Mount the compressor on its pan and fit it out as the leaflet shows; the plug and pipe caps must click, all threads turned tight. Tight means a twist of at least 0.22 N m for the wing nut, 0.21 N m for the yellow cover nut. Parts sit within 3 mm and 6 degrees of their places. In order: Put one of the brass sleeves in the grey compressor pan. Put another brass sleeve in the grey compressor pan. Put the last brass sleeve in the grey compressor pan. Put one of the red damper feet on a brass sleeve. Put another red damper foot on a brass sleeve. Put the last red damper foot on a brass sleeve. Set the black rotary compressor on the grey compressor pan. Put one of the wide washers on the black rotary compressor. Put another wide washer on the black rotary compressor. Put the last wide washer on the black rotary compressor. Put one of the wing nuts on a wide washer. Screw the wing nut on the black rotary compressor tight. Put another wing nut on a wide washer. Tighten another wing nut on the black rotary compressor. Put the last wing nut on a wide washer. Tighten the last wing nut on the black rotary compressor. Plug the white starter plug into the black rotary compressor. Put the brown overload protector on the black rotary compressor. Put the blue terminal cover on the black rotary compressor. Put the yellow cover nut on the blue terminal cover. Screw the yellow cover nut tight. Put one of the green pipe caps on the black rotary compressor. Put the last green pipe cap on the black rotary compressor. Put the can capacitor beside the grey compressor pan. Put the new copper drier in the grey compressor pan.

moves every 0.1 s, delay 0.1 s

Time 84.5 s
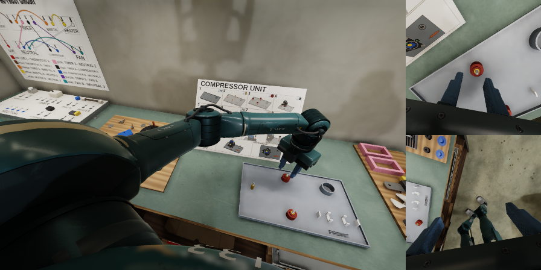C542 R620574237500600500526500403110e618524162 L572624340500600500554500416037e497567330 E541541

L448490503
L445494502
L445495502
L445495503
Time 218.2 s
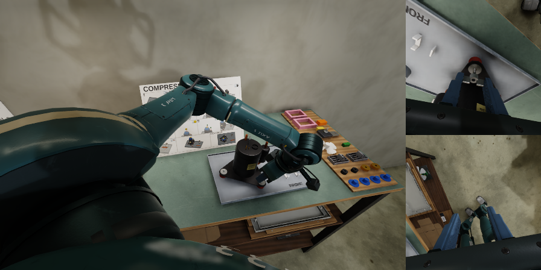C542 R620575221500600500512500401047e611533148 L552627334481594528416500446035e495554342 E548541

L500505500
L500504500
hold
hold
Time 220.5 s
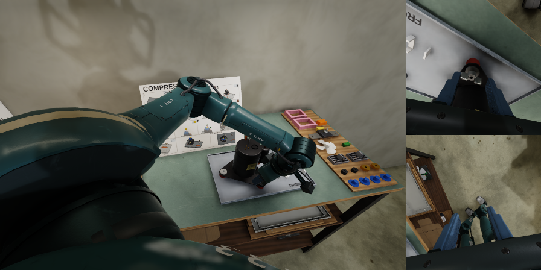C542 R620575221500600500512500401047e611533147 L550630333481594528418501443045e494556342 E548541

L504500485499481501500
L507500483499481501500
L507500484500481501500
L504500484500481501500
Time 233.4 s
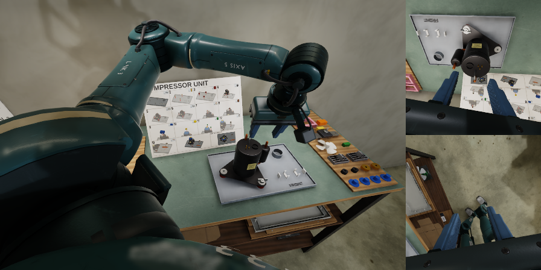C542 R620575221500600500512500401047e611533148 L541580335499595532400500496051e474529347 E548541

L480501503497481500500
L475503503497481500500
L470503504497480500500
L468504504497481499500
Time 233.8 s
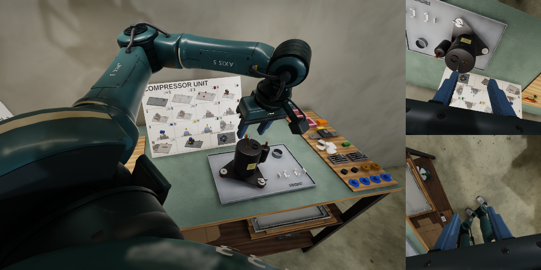C542 R620575221500600500512500401047e611533148 L530581336490596525406500465051e465530347 E548541

L468504504497481499500
L468504504498481499500
L469503504498481499500
L469503504498481498500
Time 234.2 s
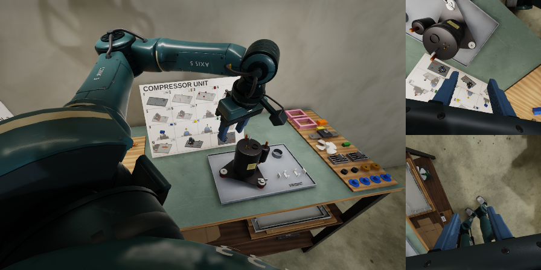C542 R620575221500600500512500401047e611533148 L516582338486597519420500440051e452533346 E548541

L469504504497481498500
L469504504497481498500
L469503504498481498500
L469503504499481498500
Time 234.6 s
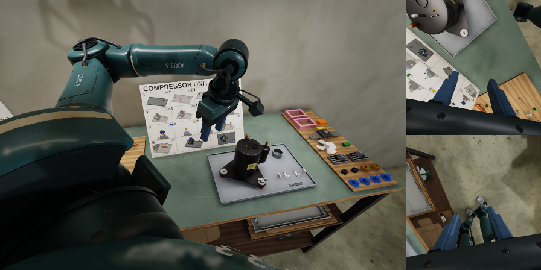C542 R620575221500600500512500401047e611533148 L505584339486598512437500423051e441536343 E548541

L469503504499480498500
L469504505498480498500
L469504505498481498500
L469504504499481498500
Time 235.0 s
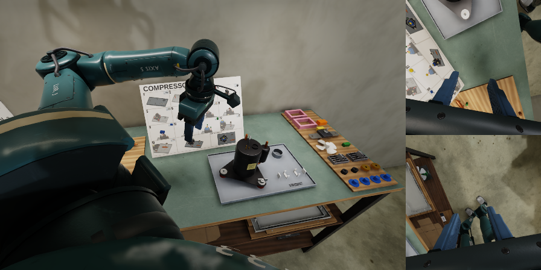C542 R620575221500600500512500401047e611533148 L490585341487599505464499407051e423541335 E548541

L469504504499481497500
L469504505500481497500
L469505505500481497500
L470505505500481498500e477513474
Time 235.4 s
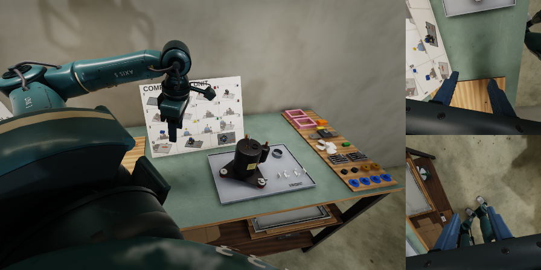C542 R620575221500600500512500401047e611533148 L477587343490600501492500400051e411545324 E548541

L470505505500481498500e478512474
L470505505500481497500e478511471
L471505504500482497500e481507472
L483503503500489498500e489502483
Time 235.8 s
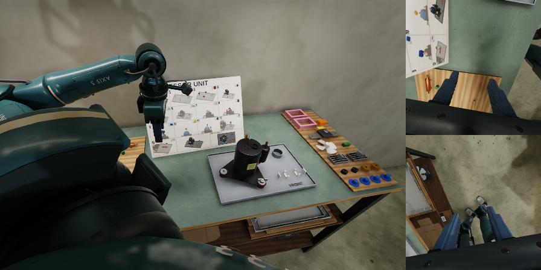C542 R620575221500600500512500401047e611533148 L464589344495600498519499402051e402549312 E548541

L494502502500496500500
L500500501
hold
L498500500500499500500
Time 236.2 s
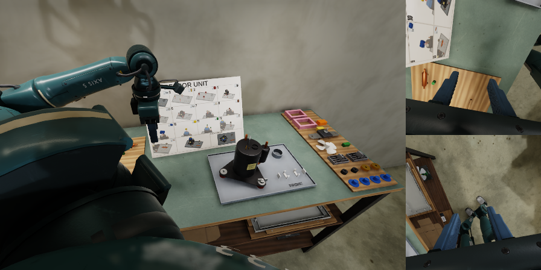C542 R620575221500600500512500401047e611533148 L462590345495600498523499403051e401549311 E548541

L488503502500493499500e494498489
L476505504501485498500e488498477
L470506505502481497500
L469506505502481497500
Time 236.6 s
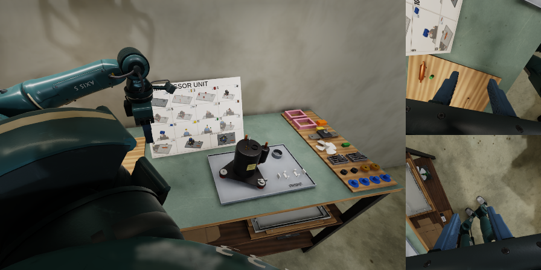C542 R620576221500600500512500401047e611534148 L454592346498600499540500408051e397550303 E548541

L470506506501481497500
L470506506501481498500
L470507506502481498500
L470507506502481498500
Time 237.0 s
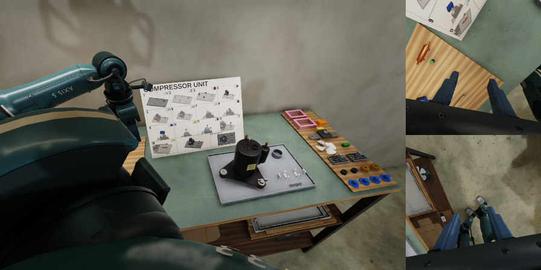C542 R620576221500600500512500401047e611534148 L442595348502600501563499423051e393551292 E548541

L470507506502481498500e495507479
L470507506502481498500e496508480
L469508506503481498500e497507480
L469508506503481499500e498505483
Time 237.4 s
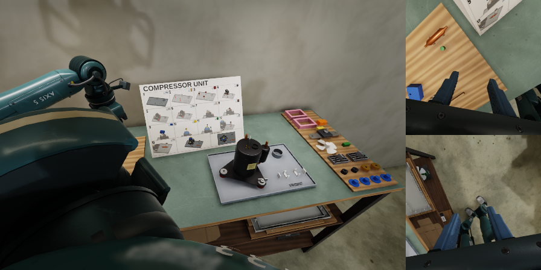C542 R620575221500600500512500401047e611533148 L429597350504600505582499443051e391553283 E548541

L469508506503480499500
L470508507503481499500
L470508506503481499500
L470509506503481499500e500506489
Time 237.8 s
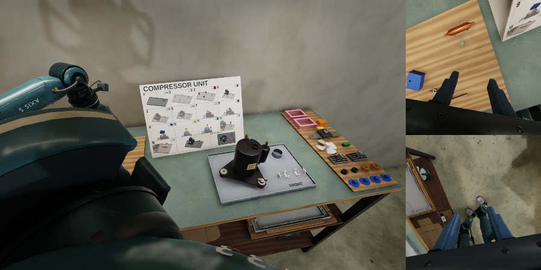C542 R620575221500600500512500401047e611533148 L416601353504599510595499469051e391555277 E548541

L469509506503481499500e501508492
L469509507503481500500
L469509506503481500500
L469509506503481500500
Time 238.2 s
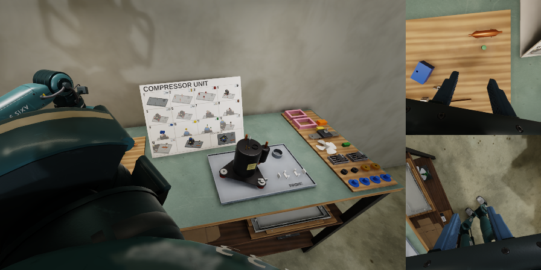C542 R620575221500600500512500401047e611533148 L403605355501599514600499496051e391557274 E548541

L469509506503481500500
L468509507503481501500e501506497
L468509506504481501500e502509499
L468510506503481501500
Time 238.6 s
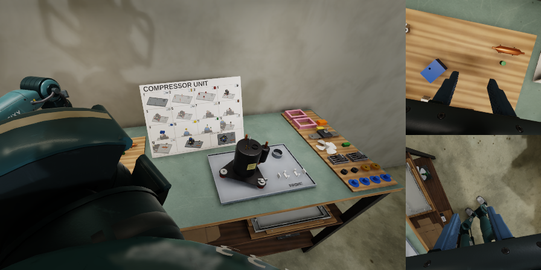C542 R620575221500600500512500401047e611533148 L389609357496598518597499524051e391560273 E548541

L468510506503480501500
L468510506503481502500
L468509506503481502500
L468509506503481502500e502507507
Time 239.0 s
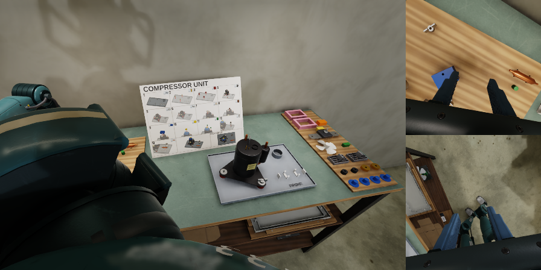C542 R620575221500600500512500401047e611533148 L377613359490598520588499547051e392561274 E548541

L468509505503481502500
L467510505503481502500
L467509505503481502500
L468509505502481502500
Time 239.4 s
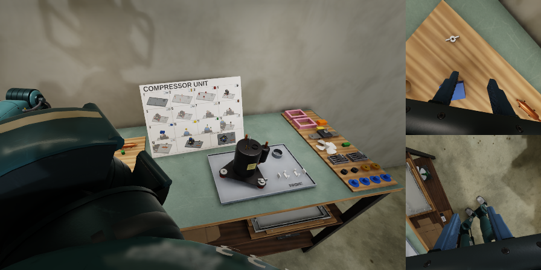C542 R620575221500600500512500401047e611533148 L362618361481596519569499572051e392563279 E548541

L468509505502481503500
L468510505502481503500
L468510505502481503500e505503522
L469509504502482503500e506504523
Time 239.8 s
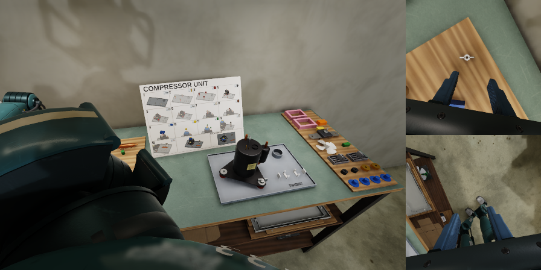C542 R620575221500600500512500401047e611533148 L348622363473595515546499589051e394563287 E548541

L475509504501485503500
L482509502501489502500
L490512501501494501500
L495516500
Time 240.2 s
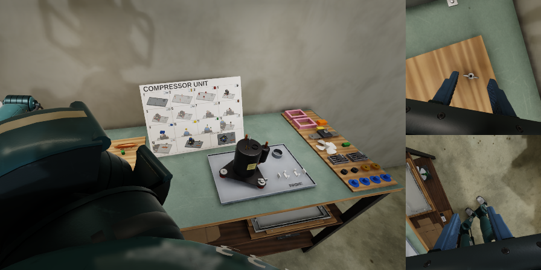C542 R620575221500600500512500401047e611533148 L340626364469594511531499595051e396564294 E548541

L499511501
L500504501
L500500500500500501500
hold
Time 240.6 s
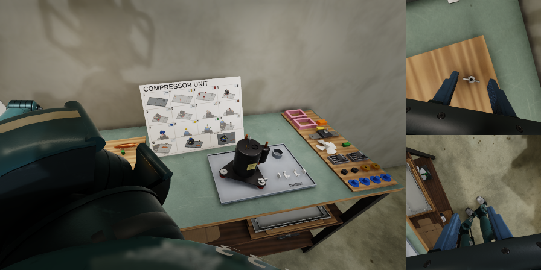C542 R620575221500600500512500401047e611533148 L340629364468594511531499595051e397565295 E548541

L500500500
L500501500
L501507500
L502513499499499499500
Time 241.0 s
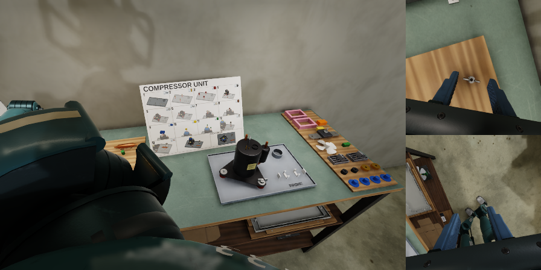C542 R620575221500600500512500401047e611533148 L340631364468594511531499595051e397566295 E548541

L501516499
L501516500
L501514500
L500510500
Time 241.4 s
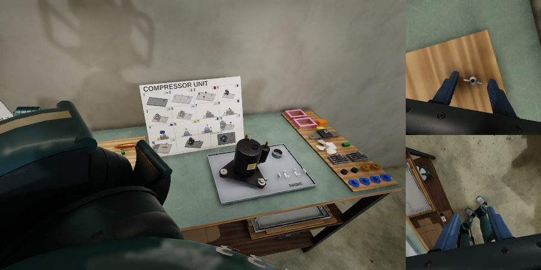C542 R620575221500600500512500401047e611533148 L341637364468594510530500595051e399568298 E548541

L500505500
L500502500
hold
L500500499500500500460
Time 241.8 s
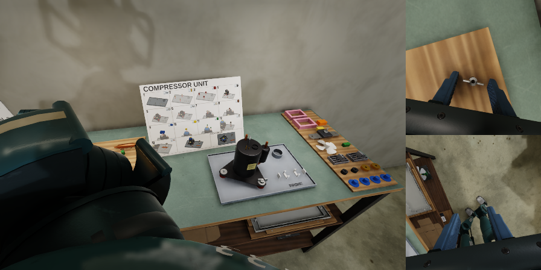C542 R620575221500600500512500401047e611533148 L341639364468594510530500595051e399568298 E548541

L500500500500500500460
L500500500500500500460
L500500500500500500461
hold
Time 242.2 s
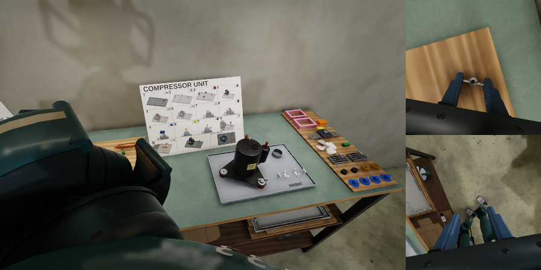C542 R620575221500600500512500401047e611533148 L341639364468594510530500595035e399568298 E548541

hold
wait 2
L504492500
L508485500500501500500
L513486501500507500500e494499483
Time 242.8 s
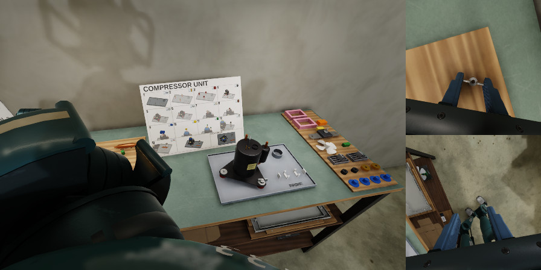C542 R620575221500600500512500401047e611533148 L342636364468594510530500595035e399568297 E548541

L517492501500513500500
L524494501500517500500
L530493502500519500500
L533492502500520500500
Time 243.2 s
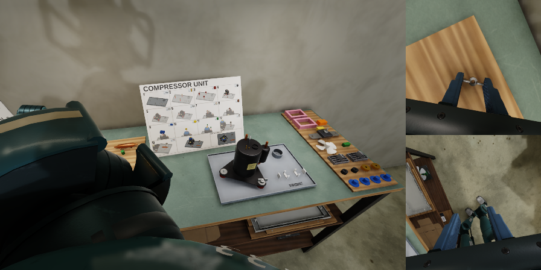C542 R620575221500600500512500401047e611533148 L352632364471594517551500586035e395567287 E548541

L533492502500519500500
L533492502499519499500e498500485
L532492502499520499500
L533491502500520500500
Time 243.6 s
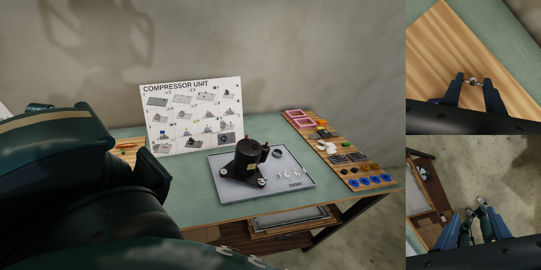C542 R620575221500600500512500401047e611533148 L365628365477594524573500568035e394567280 E548541

L533491501500519500500
L533492501500519499500
L533492501500520499500e499499493
L533491501500520500500e499499494
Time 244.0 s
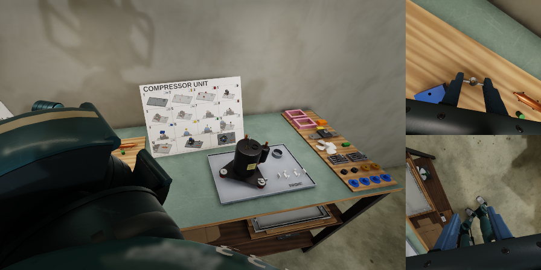C542 R620575221500600500512500401047e611533148 L379625366485594530590500544035e393565276 E548541

L533491501500519500500e499498496
L534492501499519500500e499496498
L533492501499520500500e499496499
L533492500500520500500e499496500
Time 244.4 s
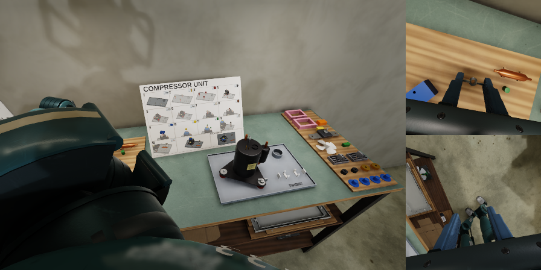C542 R620575221500600500512500401047e611533148 L393621367494594533598500517035e393564275 E548541

L533492500500519500500e499497501
L533492500500519499500e499496503
L533492501500520499500e500498506
L532492501500519500500e500498506
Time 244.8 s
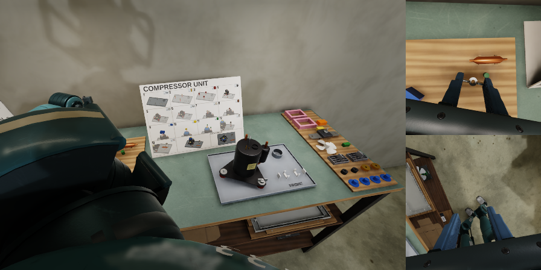C542 R620575221500600500512500401047e611533148 L407617367504594533599500489035e392562276 E548541

L533492500500519500500e500497508
L533492499500520500500e500496509
L532493499500520500500e500496509
L532493500500519500500e501498512
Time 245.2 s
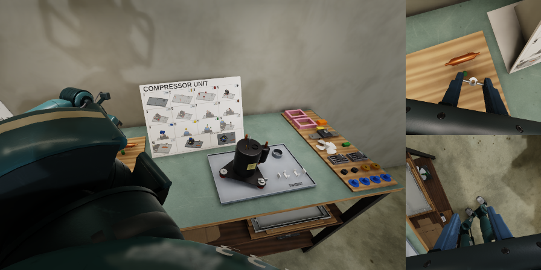C542 R620575221500600500512500401047e611533148 L419614368512594532593500464035e392561278 E548541

L533493500499519500500e501498513
L533493500499519500500e502498515
L533494499500520500500
L533494499500520499500
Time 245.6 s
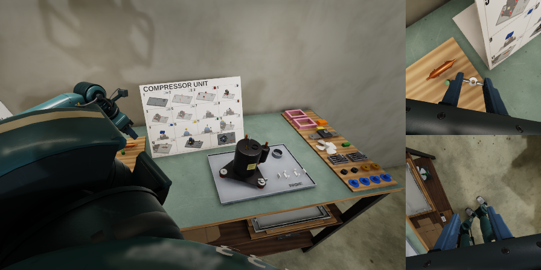C542 R620575221500600500512500401047e611533148 L435611368521594526577500437035e393560285 E548541

L532494499500519499500
L532494499500519500500e505498520
L532495499500520500500e506499521
L532495499500520500500e506497521
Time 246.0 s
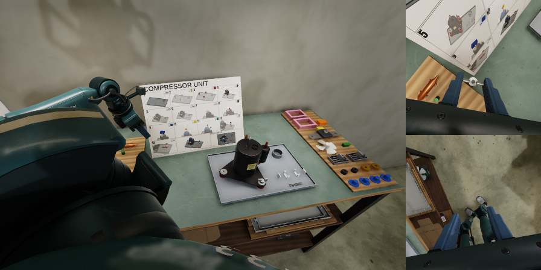C542 R620575221500600500512500401047e611533148 L447609368527594520559500420035e394559291 E548541

L530495499500518500500e507494522
L519496499500511500500e505497514
L507499499
hold
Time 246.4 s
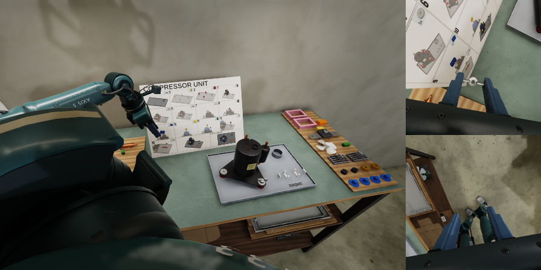C542 R620575221500600500512500401047e611533148 L457607367531594514541500409035e396557299 E548541

hold
L513498500500508500500
L526496500500516500500
L533495499500520500500
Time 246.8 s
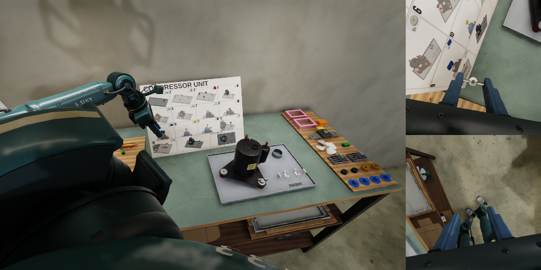C542 R620575221500600500512500401047e611533148 L460607367532594512534500406035e397557300 E548541

L532496499500519500500
L531496499500519500500
L532496499500520500500e516494526
L532496498499520500500
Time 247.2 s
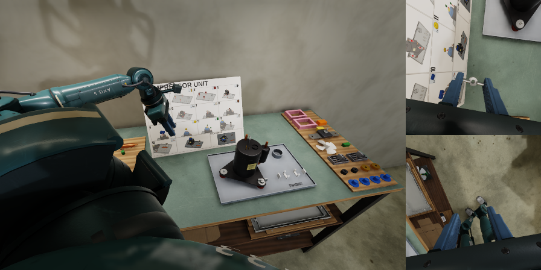C542 R620575221500600500512500401047e611533148 L476605367534594501502500400035e404553314 E548541

L532495499500519500500
L531497498500519500500
L531497498500519499500
L531497498500520499500
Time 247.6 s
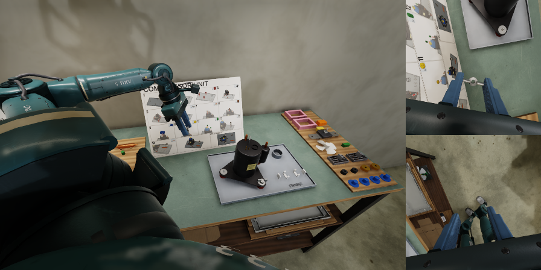C542 R620576221500600500512500401047e611534148 L487604367533594493478500402035e410549323 E548541

L532497499500520500500
L531497499500519500500
L531497499500519500500
L530498499500519500500
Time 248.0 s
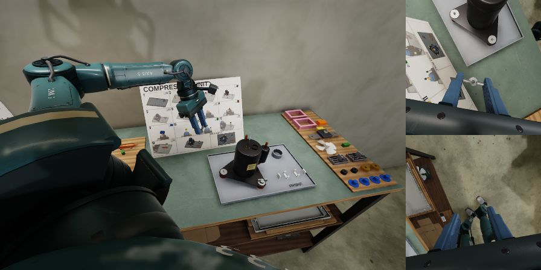C542 R620576221500600500512500401047e611534148 L502602367529594482448500415035e424541335 E548541

L530497499500519500500
L530498499500519500500
L530497499500520500500
L530498499500520500500
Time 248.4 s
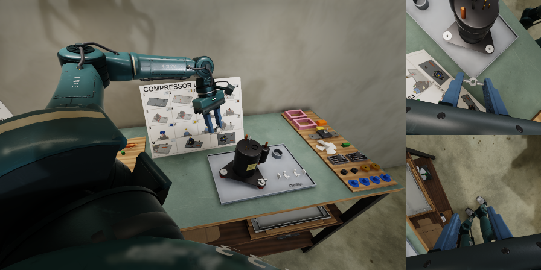C542 R620576221500600500512500401047e611534148 L515601366523594475426500433035e439537343 E548541

L530497499500519499500
L530498499500519499500
L529498500500519500500
L525498500500519500500e538495505
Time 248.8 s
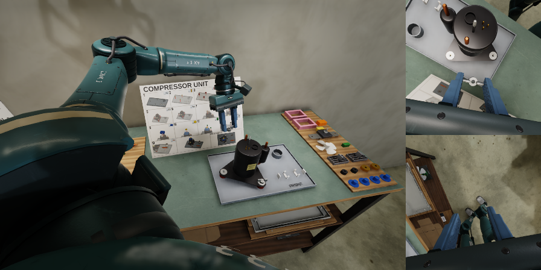C542 R620576221500600500512500401047e611534148 L527600366515594469410501456035e455535347 E548541

L519498500500519500500
L514499500500519500500
L512501500500519500500
L516504500500516500500
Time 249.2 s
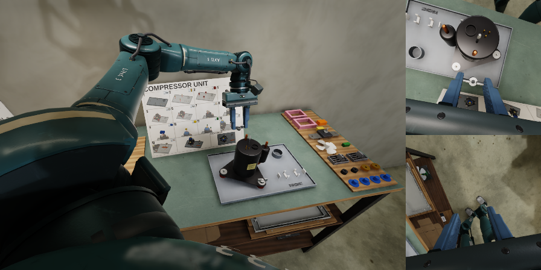C542 R620575221500600500512500401047e611533148 L534600366506594466401501483035e468534348 E548541

L523509500500513500500
L525525500
L523539500
L514543500501500500500
